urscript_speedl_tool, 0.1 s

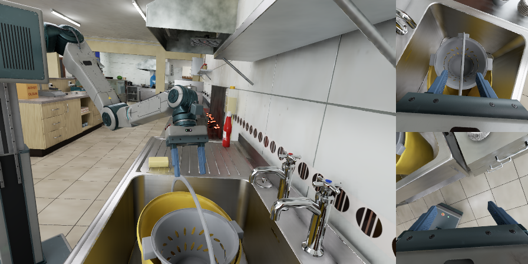R -427 201 157, 25 96 13, -27 20 -94, 110. L -5 232 509, 17 87 -46, -94 1 -34, 60. Camera 1283, 2 24 97, 100 -7 0

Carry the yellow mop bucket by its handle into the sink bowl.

speedl(in_tool([0.000, 0.000, 0.000, 0.00, 0.00, 0.00]), a=5) # right
rq_move(0) # right
speedl(in_tool([0.025, 0.000, -0.211, 0.00, 0.00, 0.00]), a=5) # left
rq_move(115) # left
